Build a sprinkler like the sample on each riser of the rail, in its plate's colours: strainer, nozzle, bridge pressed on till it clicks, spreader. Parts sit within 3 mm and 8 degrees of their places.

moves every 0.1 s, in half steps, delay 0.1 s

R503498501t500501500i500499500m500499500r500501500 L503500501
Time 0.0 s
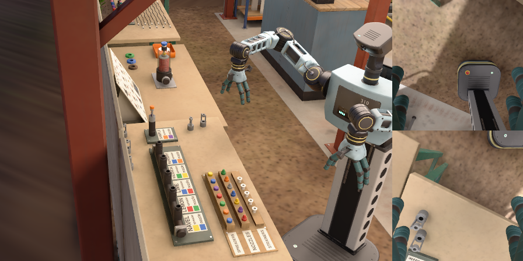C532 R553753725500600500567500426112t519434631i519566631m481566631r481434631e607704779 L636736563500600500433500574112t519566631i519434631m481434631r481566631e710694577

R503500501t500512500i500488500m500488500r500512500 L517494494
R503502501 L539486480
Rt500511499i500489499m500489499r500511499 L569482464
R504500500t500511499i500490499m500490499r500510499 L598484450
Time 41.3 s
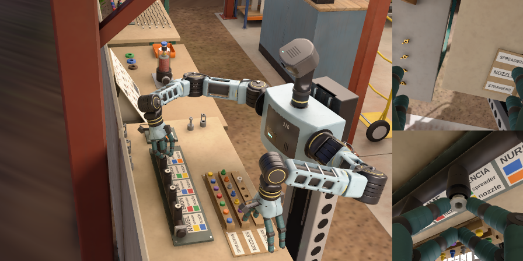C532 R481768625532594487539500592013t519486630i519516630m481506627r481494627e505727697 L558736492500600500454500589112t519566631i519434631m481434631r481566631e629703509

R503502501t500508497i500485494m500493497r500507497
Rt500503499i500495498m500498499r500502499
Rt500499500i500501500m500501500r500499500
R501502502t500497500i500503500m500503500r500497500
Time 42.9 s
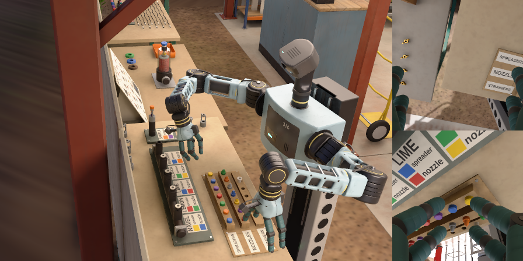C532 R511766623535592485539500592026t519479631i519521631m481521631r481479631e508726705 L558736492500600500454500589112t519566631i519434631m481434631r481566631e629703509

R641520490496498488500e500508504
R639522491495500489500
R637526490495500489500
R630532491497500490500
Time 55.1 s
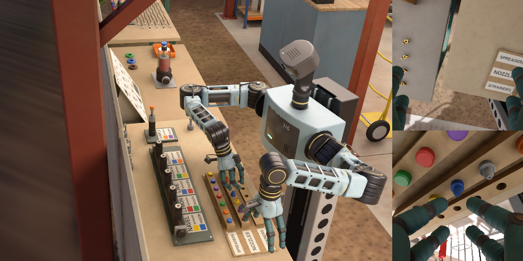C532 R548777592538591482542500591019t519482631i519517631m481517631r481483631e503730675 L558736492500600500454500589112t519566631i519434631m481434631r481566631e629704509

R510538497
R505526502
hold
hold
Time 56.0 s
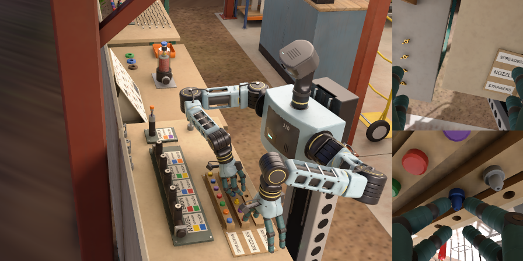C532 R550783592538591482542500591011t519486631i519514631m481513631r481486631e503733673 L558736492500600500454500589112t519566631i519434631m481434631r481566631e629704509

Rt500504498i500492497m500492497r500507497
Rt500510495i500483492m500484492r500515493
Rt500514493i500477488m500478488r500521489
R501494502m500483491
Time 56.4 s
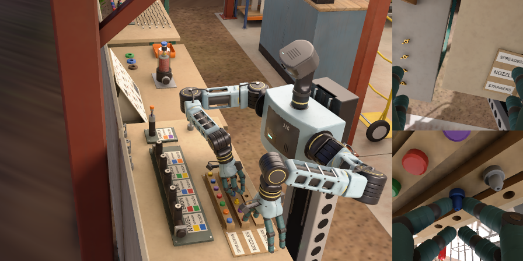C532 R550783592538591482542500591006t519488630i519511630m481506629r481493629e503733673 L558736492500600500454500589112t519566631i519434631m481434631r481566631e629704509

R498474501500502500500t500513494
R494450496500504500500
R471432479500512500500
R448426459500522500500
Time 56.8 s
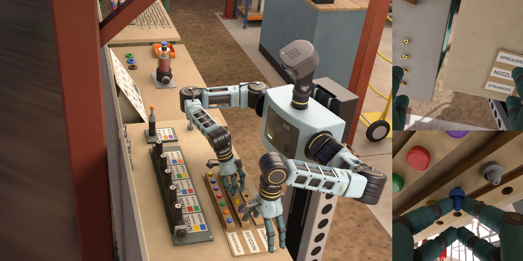C532 R550779591538591482543500590005t519489629i519511630m481504628r481494628e503732673 L558736492500600500454500589112t519566631i519434631m481434631r481566631e629704509

R421434439500532500500
R408444430500538500500
R401454425500540500500
R399458426498542501500
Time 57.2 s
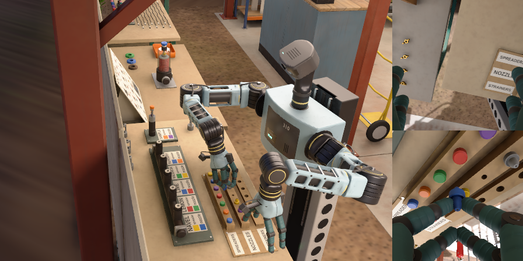C532 R538768582535591477556499583005t519489629i519511630m481504628r481494628e503727670 L558736492500600500454500589112t519566631i519434631m481434631r481566631e629704509

R398462424498544501500
R397466423498546501500
R395468423499544503500
R395472423499542503500
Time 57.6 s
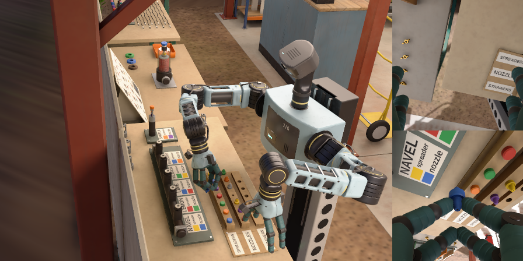C532 R521761569529591469575499567005t519489629i519511630m481504628r481494628e505723662 L558736492500600500454500589112t519566631i519434631m481434631r481566631e629704509

R399478426497536504500
R409488432496532502500
R431506450497522504500
R455520469499514503500
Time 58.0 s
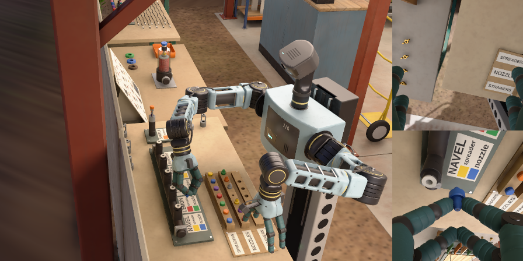C532 R503757556522591464587499549005t519489629i519511630m481504628r481494628e509720650 L558736492500600500454500589112t519566631i519434631m481434631r481566631e629704509

R477520487499508503500
hold
R499504503
hold
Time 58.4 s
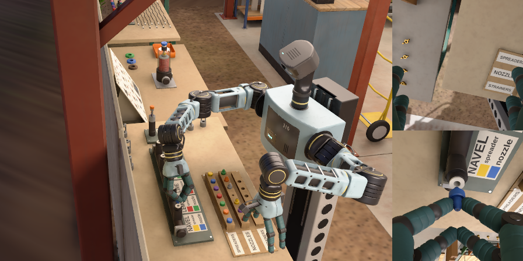C532 R497760551519591462590499543005t519489629i519511630m481504628r481494628e512721644 L558736492500600500454500589112t519566631i519434631m481434631r481566631e629704509

hold
hold
hold
R504504503
R504508503
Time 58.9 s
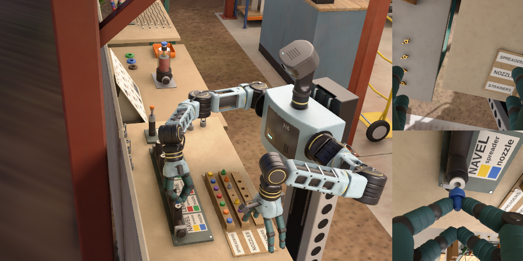C532 R497760551518591462590500543005t519489629i519511630m481504628r481494628e512721645 L558736492500600500454500589112t519566631i519434631m481434631r481566631e629704509

R503512501
R501514502
R501516502
R500514504
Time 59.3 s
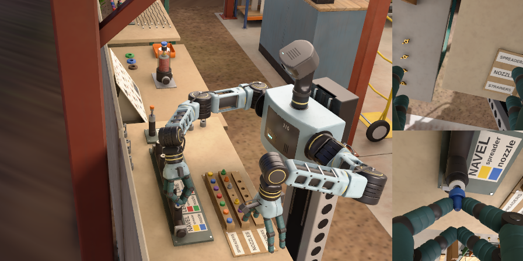C532 R497763551518591462590500543005t519489629i519511630m481504628r481494628e512722645 L558736492500600500454500589112t519566631i519434631m481434631r481566631e629704509

R500510504
hold
hold
hold
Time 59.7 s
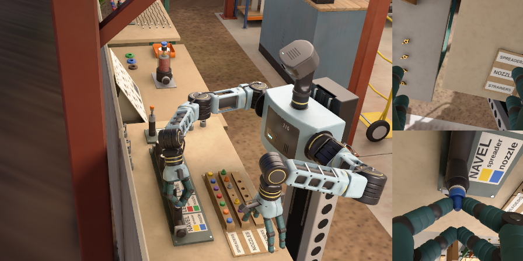C532 R497764551518591462590500543005t519489629i519511630m481504628r481494628e512723645 L558736492500600500454500589112t519566631i519434631m481434631r481566631e629704509

R502500504t500509497i500483492m500488494r500512494
R502502504t500503499i500494498m500496498r500504498
Rt500499500i500501500m500501500r500499500
Rt500497500i500503500m500503500r500497500
R502500504i500503500m500503500r500497500
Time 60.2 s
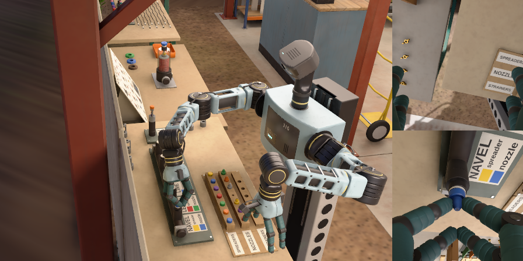C532 R497765551518591462590500543007t519488630i519512631m481506629r481493629e512723645 L558736492500600500454500589112t519566631i519434631m481434631r481566631e629704509

R502498504
R505482511500498500500i500502500m500505501r500496501
R512466523500496500500t500498500i500503500m500507501r500495501
R527462553500490500500t500498501m500507502r500494502
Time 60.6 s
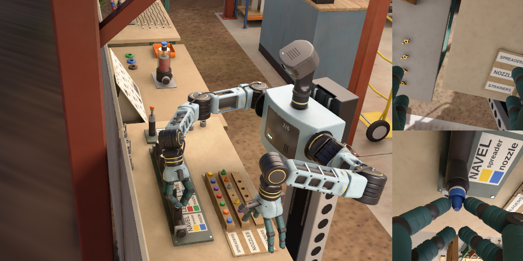C532 R497764551518591462590500543013t519486630i519514631m481509629r481489629e511723645 L558736492500600500454500589112t519566631i519434631m481434631r481566631e629704509

R541472584500484500500t500498501m500506502
R554488609500476500500r500497501
R561498624499470498500r500498501e466504612
R564504629501466497500t500499500
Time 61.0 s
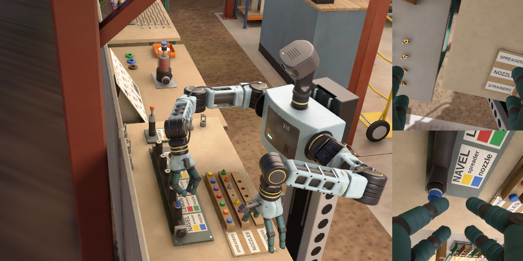C532 R503759562520591463587501550017t519483631i519517631m481516631r481484630e506721658 L558736492500600500454500589112t519566631i519434631m481434631r481566631e629704509

R565506631501464497500
R567510630502462499500i500501501
R566512628502462499500
R564514629502460499500
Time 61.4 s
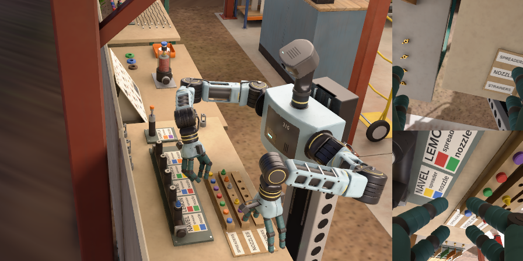C532 R514760584527591467575501566018t519482631i519517631m481517631r481483631e503723678 L558736492500600500454500589112t519566631i519434631m481434631r481566631e629703509

R564514629503462496500
R566518628503462496500
R568524627504464498500
R569534620502466499500
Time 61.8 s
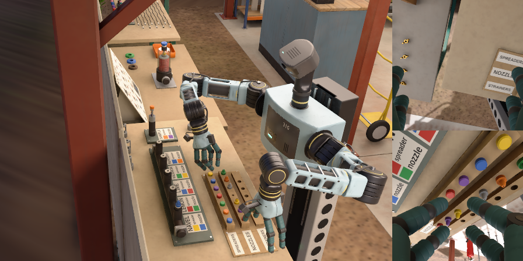C532 R525763605533591474560501580019t519482631i519518631m481517631r481483631e505726695 L558736492500600500454500589112t519566631i519434631m481434631r481566631e629703509

R567544607502470499500
R557554576501478497500
R543556543501484497500
R527542518
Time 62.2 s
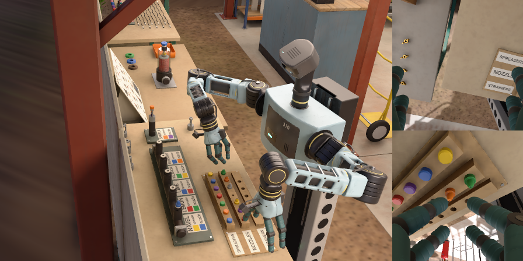C532 R536770623537591480545501589019t519482631i519518631m481517631r481483631e510729710 L558736492500600500454500589112t519566631i519434631m481434631r481566631e629703509

R513522507502496499500
hold
hold
hold
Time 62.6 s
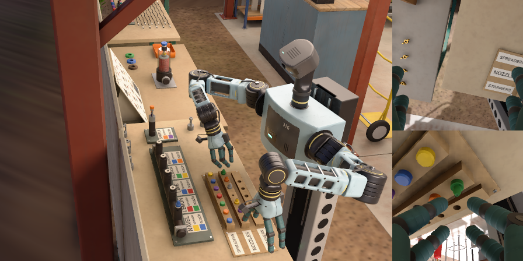C532 R540775625539591482541500591019t519482631i519518631m481517631r481483631e511731711 L558736492500600500454500589112t519566631i519434631m481434631r481566631e629703509

R510516497
R516534492
R517544494
R512540496e497508495
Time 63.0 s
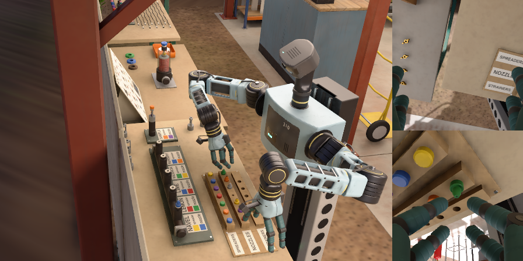C532 R541777625539591482541500591019t519482631i519518631m481517631r481483631e511732711 L558736492500600500454500589112t519566631i519434631m481434631r481566631e629703509

R506526499
hold
hold
Rt500504500i500494500m500495500r500505500
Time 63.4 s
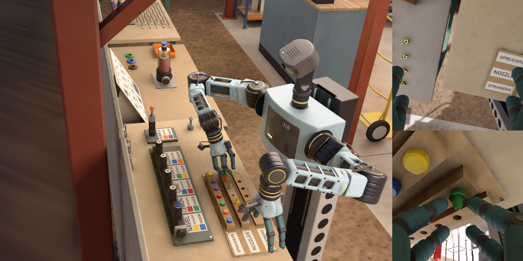C532 R542783624539590483541500591019t519482631i519518631m481517631r481483631e511733710 L558736492500600500454500589112t519566631i519434631m481434631r481566631e629703509

hold
Rt500504500i500494500m500495500r500505500
Rt500504500i500496500m500496500r500504500
Rt500503499i500493498m500494498r500506498
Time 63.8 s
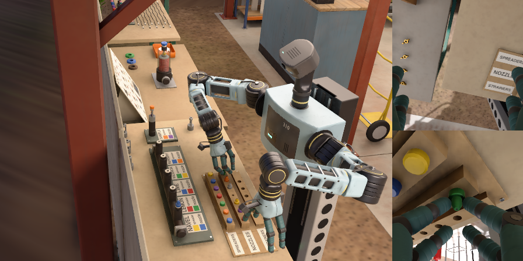C532 R542783624539591482541500591011t519486631i519513632m481513631r481487631e511733710 L558736492500600500454500589112t519566631i519434631m481434631r481566631e629703509

Rt500508497i500486494m500488495r500512495
R501496502t500510495i500482491m500485492r500515492
R500474500
R494450496t500509497i500486494m500491496r500509496
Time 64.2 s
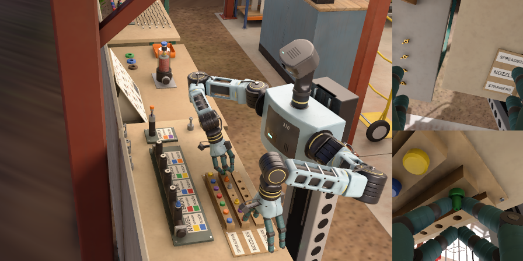C532 R542783624539591483542500591006t519488630i519510631m481506629r481494629e511733710 L558736492500600500454500589112t519566631i519434631m481434631r481566631e629703509

R474430475t500506498i500489495m500494498r500506498
R448426452t500508497i500487494m500492497r500508497
R428434429t500510496i500484493m500489495r500511495
R416446415t500512495i500482491m500487493r500513493
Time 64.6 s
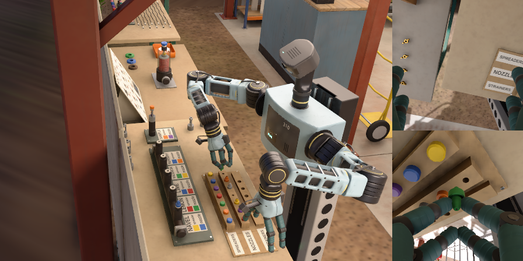C532 R538773621538591482542500591006t519488630i519510631m481506629r481494629e509730706 L558736492500600500454500589112t519566631i519434631m481434631r481566631e629703509

R409454412t500513495i500480490m500485492r500515492
R406460409t500514493i500478488m500483490r500517490
R406462409t500515493i500476487m500482490r500518490
R406466409
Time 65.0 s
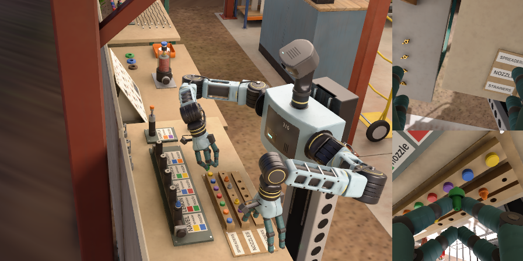C532 R523764606539590483541499591005t519489630i519510631m481505629r481495629e504727691 L558736492500600500454500589112t519566631i519434631m481434631r481566631e629703509

R405468407t500514494
R405474407
R407480411
R416490420
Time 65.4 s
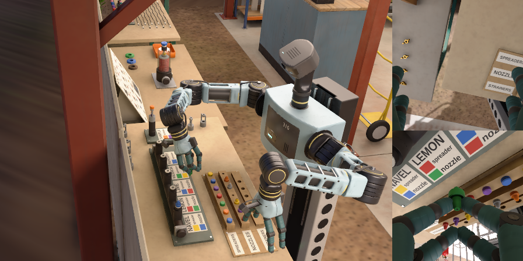C532 R506759590540590483541499591005t519489630i519510631m481505629r481495629e503724672 L558736492500600500454500589112t519566631i519434631m481434631r481566631e629703509

R436506441
R459520465
R481522485
R492514497
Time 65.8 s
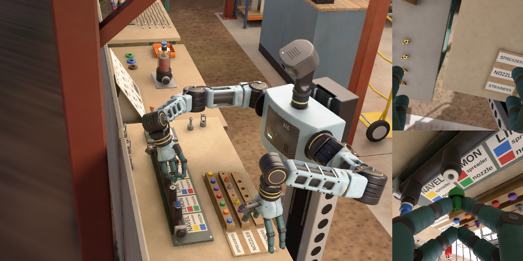C532 R494758578540590483541499591005t519489630i519510631m481505629r481495629e507722655 L558736492500600500454500589112t519566631i519434631m481434631r481566631e629703509

Rt500510496i500483491m500489494r500511494
Rt500506498i500489495m500495497r500505497
hold
Rr500506498
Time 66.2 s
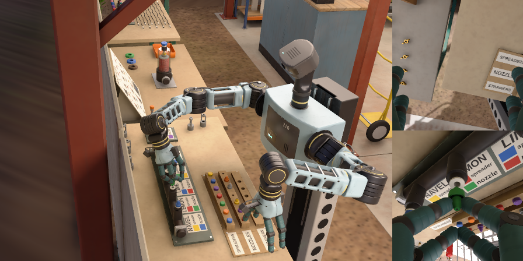C532 R493760577539590483541500591006t519489630i519510631m481506629r481494629e507722654 L558736492500600500454500589112t519566631i519434631m481434631r481566631e629703509

R502504504
R503508505
R503512505
R502514504
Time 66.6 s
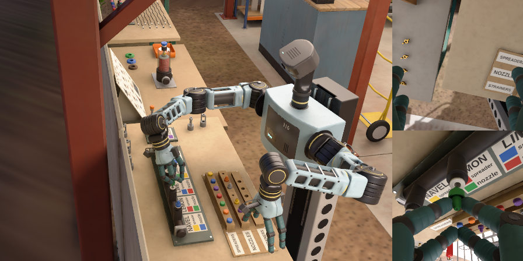C532 R493761577539591483541500591006t519488630i519511631m481506629r481494629e507723655 L558736492500600500454500589112t519566631i519434631m481434631r481566631e629703509

R501514502
R503514501
R504510503
hold
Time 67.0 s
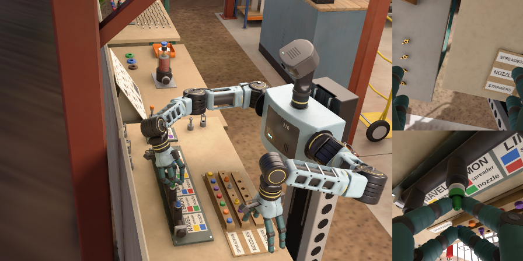C532 R493764577539591483542500591006t519488630i519511631m481506629r481494629e507724655 L558736492500600500454500589112t519566631i519434631m481434631r481566631e629703509

hold
hold
R499502503t500505498i500491497m500495498r500504498
Rt500502499i500497499m500498499r500501499
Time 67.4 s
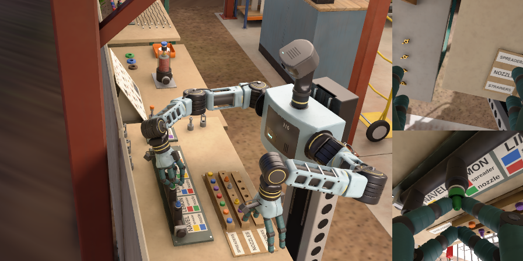C532 R493764577539591483541500591006t519488630i519511631m481506629r481494629e507724655 L558736492500600500454500589112t519566631i519434631m481434631r481566631e629703509

R501504502t500499500i500501500m500501500r500499500
Rt500497500i500503500m500503500r500497500
R502500504t500495500i500504499m500505500r500495500
R502496504i500504500r500496500
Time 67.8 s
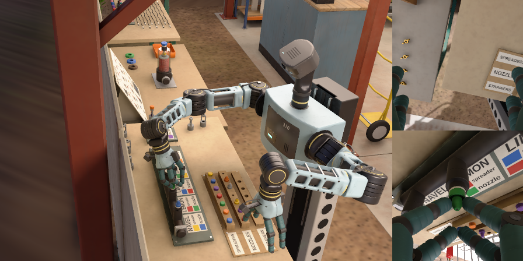C532 R493765577539591483542500591011t519486631i519513631m481508629r481492629e507724655 L558736492500600500454500589112t519566631i519434631m481434631r481566631e629703509

R508482503t500499500i500503500
R520470499t500500501i500503500m500504501r500495501
R546470492i500502500m500505501r500495501
R573482485t500499500m500505501r500495501
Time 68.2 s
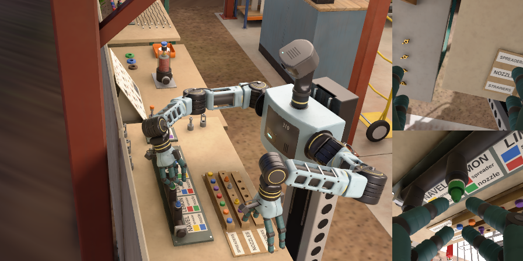C532 R495762577539591482542500591017t519483631i519517631m481513630r481487630e507724655 L558736492500600500454500589112t519566631i519434631m481434631r481566631e629703509

R599496478m500503501e497496504
R612506474m500502501e500500500
R620512472e503504492
R622516471
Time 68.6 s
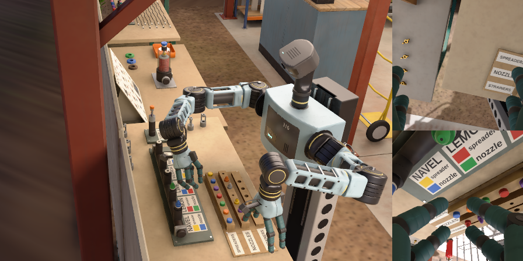C532 R511761572538591483542500591019t519483631i519517631m481517631r481483631e506723656 L558736492500600500454500589112t519566631i519434631m481434631r481566631e629703509

R625518472
R622520471
R622522471
R622524471
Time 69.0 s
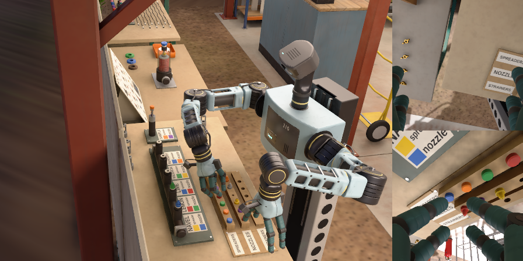C532 R531765567538591483542500591019t519482631i519517631m481517631r481483631e507724653 L558736492500600500454500589112t519566631i519434631m481434631r481566631e629704509

R618530471
R608534474
R584542479
R556544487
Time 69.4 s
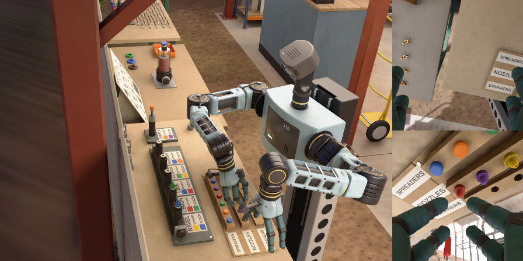C532 R551770561538591483541500591019t519482631i519517631m481517631r481483631e511725646 L558736492500600500454500589112t519566631i519434631m481434631r481566631e629704509

R529532494
hold
hold
hold
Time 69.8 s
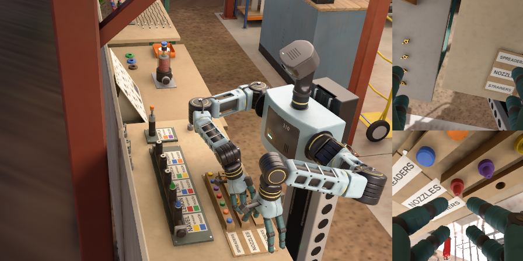C532 R556775560539591483541500591019t519482631i519518631m481517631r481483631e513728643 L558736492500600500454500589112t519566631i519434631m481434631r481566631e629704509

R509516500
R516534496
R516544496
R511540499
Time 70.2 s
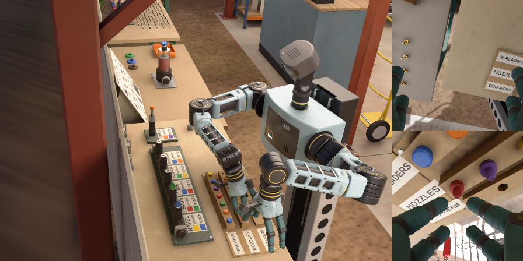C532 R557779559539591483541500591019t519482631i519518631m481517631r481483631e513729642 L558736492500600500454500589112t519566631i519434631m481434631r481566631e629704509

R505526502
hold
hold
Rt500504500i500495500m500495500r500504500
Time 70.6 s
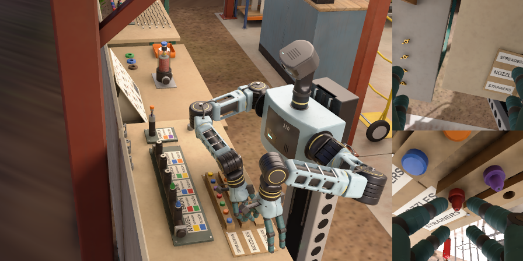C532 R558783559539591483541500591019t519482631i519518631m481517631r481483631e514732642 L558736492500600500454500589112t519566631i519434631m481434631r481566631e629704509

hold
Rt500504500i500495500m500495500
Rt500504500i500496500m500496500r500504500
Rt500503499i500495498m500495498r500504499
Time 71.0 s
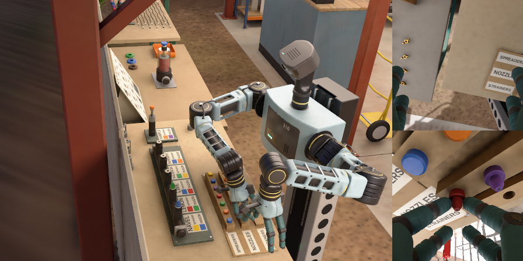C532 R558783559539591483542500591011t519486631i519513631m481512631r481487631e514732642 L558736492500600500454500589112t519566631i519434631m481434631r481566631e629704509

Rt500504498i500491496m500493497r500507497
R501494502t500506498i500490496m500493497r500507497
R497474504t500506498m500494498r500506498
R491448509t500507498i500490496m500494498r500505498
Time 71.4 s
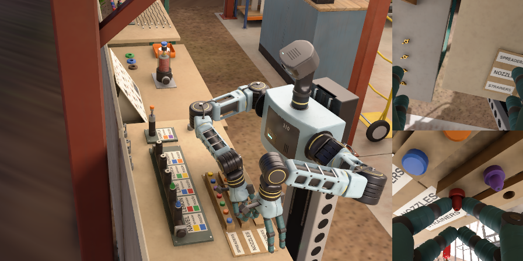C532 R558783559539591483542500591007t519488631i519511630m481506629r481493629e514732642 L558736492500600500454500589112t519566631i519434631m481434631r481566631e629704509

R464432525i500489496r500505498
R434428543
R405438560t500508497i500487495m500493497r500508497
R392450569t500510496i500485493m500491495r500510496
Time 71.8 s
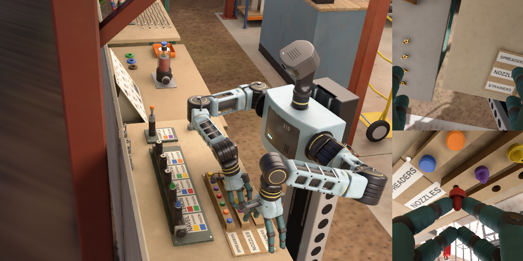C532 R551772563538591482542500591006t519488631i519511631m481506629r481493629e511727645 L558736492500600500454500589112t519566631i519434631m481434631r481566631e629704509

R384458571i500483493m500489495r500511495
R382464572t500512495i500482492m500488494r500512494
R380466573i500481490m500487493r500513493
R381470575t500513494i500479490m500485493r500514493
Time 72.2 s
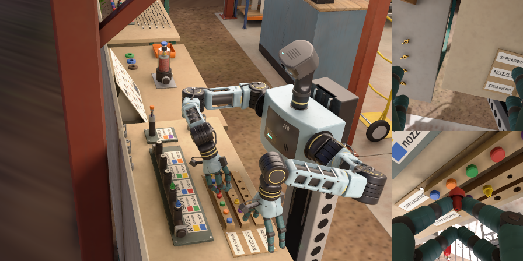C532 R532765575539590482542500591006t519489631i519511631m481505629r481494629e506725659 L558736492500600500454500589112t519566631i519434631m481434631r481566631e629704509

R379470576t500514494i500478489m500484492r500515492
R379474576t500515493i500477488m500483491r500517491
R379474576m500483490
R379478576
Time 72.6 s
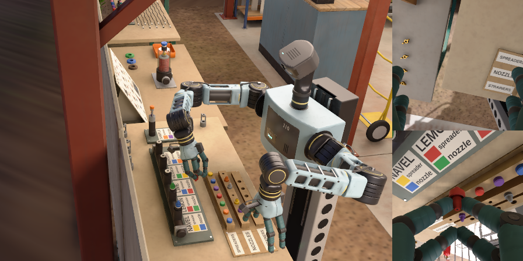C532 R511760587539590482542500591005t519489630i519510631m481505629r481494629e503724670 L558736492500600500454500589112t519566631i519434631m481434631r481566631e629704509

R383484574
R393492567
R419508553
R446522535
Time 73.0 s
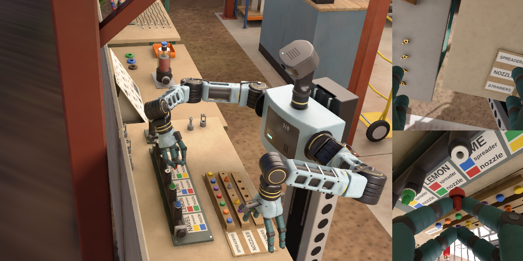C532 R492757599539590482542500591005t519489630i519510631m481505629r481494629e503723676 L558736492500600500454500589112t519566631i519434631m481434631r481566631e629704509

R474522520
Rt500510496i500483493m500490495r500511495
Rt500506498i500489496m500495498r500505498
hold
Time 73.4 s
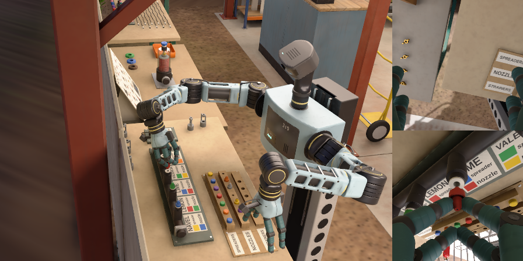C532 R487760602539590482541500591006t519489631i519511631m481505629r481494629e503724677 L558736492500600500454500589112t519566631i519434631m481434631r481566631e629704509

R501500502m500495498
Ri500490496m500496498r500505498
R501504502t500506498r500504498
R503508501m500496498
R503512501i500491496
